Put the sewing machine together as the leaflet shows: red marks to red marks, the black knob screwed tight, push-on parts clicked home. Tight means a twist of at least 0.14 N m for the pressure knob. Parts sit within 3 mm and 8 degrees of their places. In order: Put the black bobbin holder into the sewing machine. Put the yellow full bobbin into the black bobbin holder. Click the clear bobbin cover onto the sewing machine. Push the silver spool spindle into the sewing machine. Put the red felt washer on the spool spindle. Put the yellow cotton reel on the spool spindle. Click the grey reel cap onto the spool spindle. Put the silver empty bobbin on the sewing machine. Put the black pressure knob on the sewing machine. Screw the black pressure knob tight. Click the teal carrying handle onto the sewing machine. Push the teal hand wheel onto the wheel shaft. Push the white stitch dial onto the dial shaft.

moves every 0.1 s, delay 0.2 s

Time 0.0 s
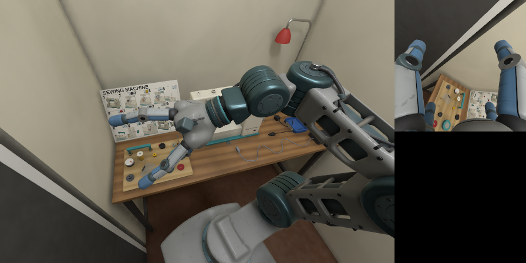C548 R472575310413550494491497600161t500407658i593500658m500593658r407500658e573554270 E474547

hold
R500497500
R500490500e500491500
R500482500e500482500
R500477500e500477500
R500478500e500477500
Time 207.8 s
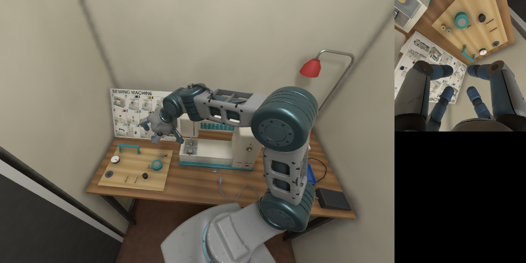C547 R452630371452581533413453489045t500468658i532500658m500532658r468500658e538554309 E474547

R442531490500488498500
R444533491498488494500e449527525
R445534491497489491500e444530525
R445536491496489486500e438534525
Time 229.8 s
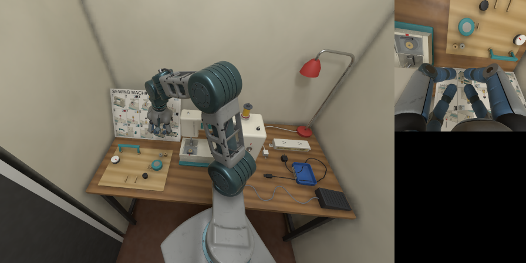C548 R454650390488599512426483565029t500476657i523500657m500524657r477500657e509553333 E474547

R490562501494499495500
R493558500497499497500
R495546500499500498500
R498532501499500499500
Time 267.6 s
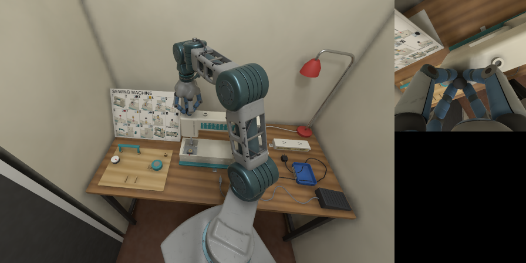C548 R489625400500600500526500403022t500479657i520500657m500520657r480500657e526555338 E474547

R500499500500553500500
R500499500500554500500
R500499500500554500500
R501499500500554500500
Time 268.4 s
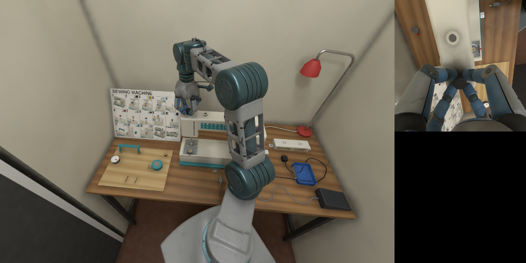C548 R489625400500600500409500458022t500479657i520500657m500520657r479500657e525554337 E474547

R501499499499554500500e500500501
R501499499500554500500
R501499499500554500500
R501499499500554500500
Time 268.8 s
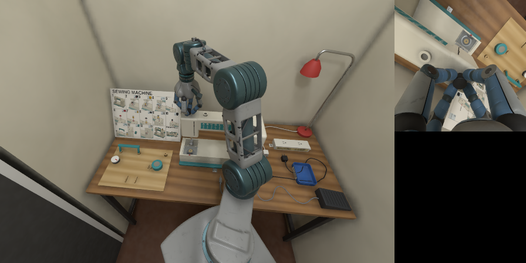C548 R489625400500600500406500535022t500479657i520500657m500520658r479500657e524554337 E474547

R501499499499554500500
R501499499499554500500
R501499499500554500500
R501499499500554500500
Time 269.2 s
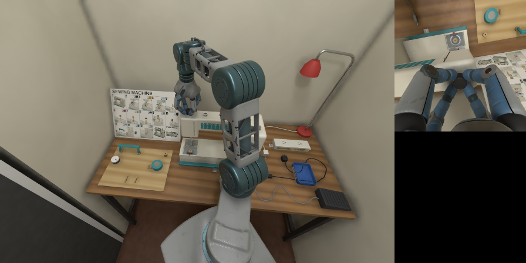C548 R489625400500600500459500591022t500479657i520500657m500520658r480500657e523553336 E474547

R501499499500554500500e498500499
R500499499500554500500
R500499499500553500500
R500499499500553500500
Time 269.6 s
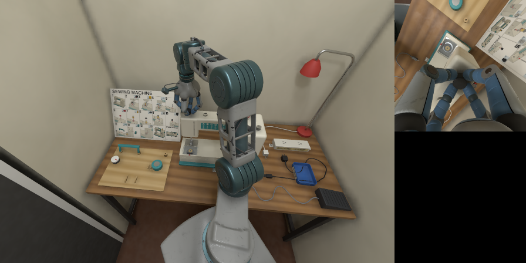C548 R489625400500600500546500589022t500479657i520500657m500520658r480500657e521552335 E474547

R500499499500554500500
R500499499500554500500
R500499499500554500500
R500499499500554500500e497499498
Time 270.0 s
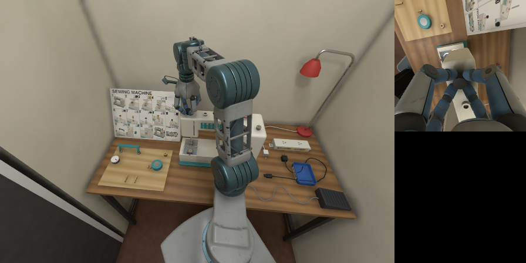C548 R489625400500600500592500539022t500479657i520500657m500520658r480500657e519552334 E474547

R500499499500554500500
R500498499500554500500
R500498499500554500500
R500499499500550500500
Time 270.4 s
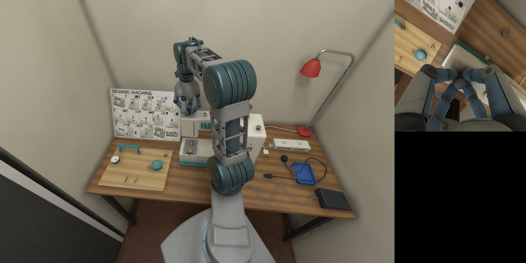C548 R489625400500600500593500462022t500479657i520500657m500520658r480500657e517551334 E474547

R500499499500532500500
hold
R500498500
hold
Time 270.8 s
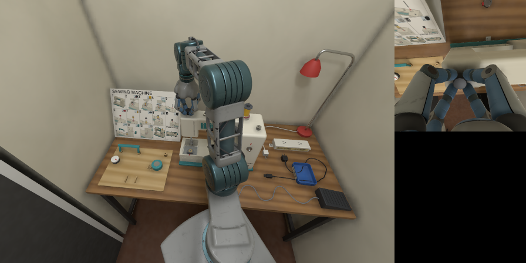C548 R489625400500600500556500417022t500479657i520500657m500520657r480500657e514551332 E474547

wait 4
R500497499
hold
hold
Rt500506498i491500496m500490495r509500496
Rt500501500i499500500m500501500r499500500
Rt500498500i502500500m500502500r498500500
Rt500496500i504500500m500504500r496500500
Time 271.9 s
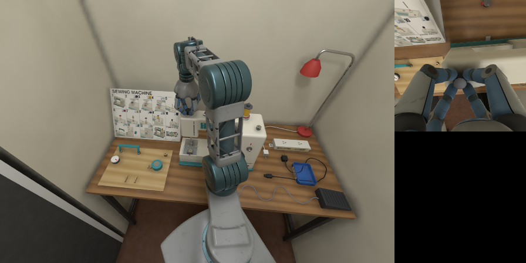C548 R489625400500600500557500418023t500478658i521500657m500520658r479500657e514551332 E474547

Rt500491499i509500499m500510499r491500499
Rm500509500r492500500
Rt500495500
R500500500t500499500i502500500
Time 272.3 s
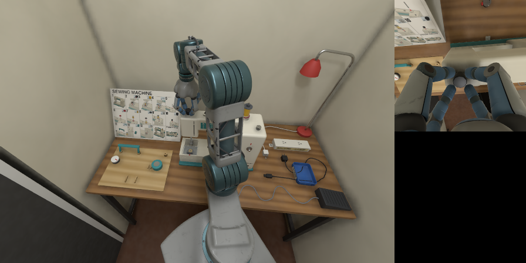C548 R489624400500600500557500418037t500471657i527500657m500527657r473500657e514551332 E474547

R500500500500488500500
R500500500500467500500
R500500500500452500500
R500500500500447500500e510501504
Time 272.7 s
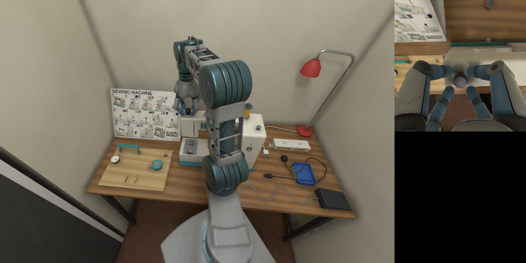C548 R489624400500600500567500426043t500469657i531500657m500531658r469500657e514551333 E474547

R500500500500446500500
R501500500500445500500
R500500500500445500500
R500500500500446500500
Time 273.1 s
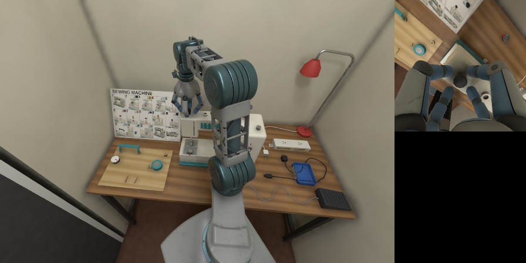C548 R489625400500600500600500504043t500469657i531500657m500531658r469500657e518551334 E474547

R500500500500446500500
R500499500500446500500
R500499500500446500500
R500500500499446500500
